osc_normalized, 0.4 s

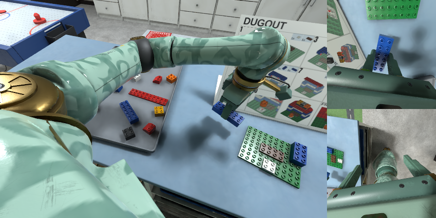R 339 -323 296, 0 0 -100, -63 -78 0, 110. L 538 148 65, 0 1 -100, -100 -3 0, 30. Base. Head 50 51. Camera 191 58 444, 41 48 -78, 76 -65 0

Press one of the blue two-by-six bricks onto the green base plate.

[0.000, 0.000, 0.000, 0.000, 0.000, 0.000, -1.00, 0.257, -0.632, -0.035, 0.001, 0.010, 0.282, 1.00, 0.000, 0.000, 0.000, 0.000, 0.000]
